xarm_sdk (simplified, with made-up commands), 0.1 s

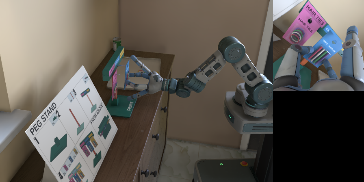R 693 79 165, 96 -26 6, -26 -97 0, 52, tips 0 -33 158, 114 0 146, 0 38 158, -111 0 149. Base. Camera 753 1567 931, -5 -87 -49, -100 5 2
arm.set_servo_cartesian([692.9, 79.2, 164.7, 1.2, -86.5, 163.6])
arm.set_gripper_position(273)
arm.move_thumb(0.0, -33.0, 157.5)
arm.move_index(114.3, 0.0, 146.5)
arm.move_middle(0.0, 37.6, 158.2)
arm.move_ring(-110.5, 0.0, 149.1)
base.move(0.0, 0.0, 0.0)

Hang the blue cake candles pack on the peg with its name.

arm.set_servo_cartesian([704.7, 77.0, 163.7, 1.2, -86.0, 163.1])
arm.set_gripper_position(194)
arm.move_thumb(0.0, -28.0, 156.2)
arm.move_index(114.4, 0.0, 145.9)
arm.move_middle(0.0, 29.2, 156.1)
arm.move_ring(-111.1, 0.0, 148.7)
base.move(-0.2, 0.0, 0.0)
